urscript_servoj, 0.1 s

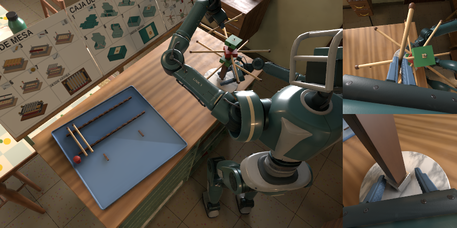R joints 51 13 -68 70 98 -45 -59, 497 119 860, 3 85 -52, 100 -4 0, 67. L joints 100 45 -73 82 -72 86 -28, 546 179 1186, 22 -48 -85, -93 -37 -4, 9. Torso joints 413. Base. Camera -382 544 1916, 53 -10 -84, -11 -99 4
servoj([0.8846, 0.2213, -1.1877, 1.2159, 1.7018, -0.7816, -1.0290]) # right
rq_move(101) # right
servoj([1.7430, 0.7865, -1.2722, 1.4293, -1.2600, 1.4935, -0.4829]) # left
rq_move(235) # left
set_torso([0.413])
set_base([0.000, 0.000, 0.0000])

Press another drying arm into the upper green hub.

servoj([0.8772, 0.2077, -1.2175, 1.1743, 1.6712, -0.7833, -1.0345]) # right
servoj([1.7748, 0.6042, -1.3452, 1.3266, -1.3166, 1.4538, -0.3513]) # left
rq_move(255) # left
set_base([0.000, 0.000, -0.0004])
